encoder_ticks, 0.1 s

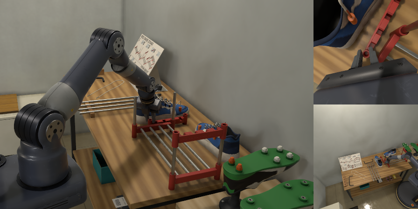R joints -23 64 61 6 34 -15, 657 269 55, 31 20 -93, 55 -84 0, 22. Torso joints 517. Base. Camera -219 -916 765, 56 73 -39, 81 -59 5
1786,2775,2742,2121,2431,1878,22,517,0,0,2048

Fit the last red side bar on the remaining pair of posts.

1786,2763,2744,2119,2443,1880,1,517,0,0,2048
